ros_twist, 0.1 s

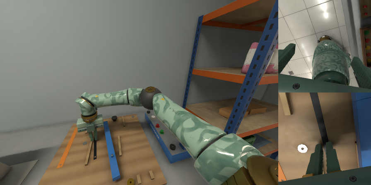R 654 -170 29, 1 2 -100, -37 -93 -2, 8. L 329 351 63, -7 -1 -100, 49 -87 -3, 110. Base. Head -46 20. Camera 219 -65 425, 65 -67 -35, -72 -70 0

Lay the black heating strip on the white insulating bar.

right_twist: {linear: {x: 0.001, y: 0.000, z: 0.029}, angular: {x: 0.00, y: 0.00, z: 0.00}}
right_gripper: {position: 0.009}
left_twist: {linear: {x: 0.000, y: 0.000, z: 0.000}, angular: {x: 0.00, y: 0.00, z: 0.00}}
left_gripper: {position: 0.110}
cmd_vel: {linear: {x: 0.000, y: 0.000}, angular: {z: 0.00}}
head: {pan: 0.00, tilt: 0.00}
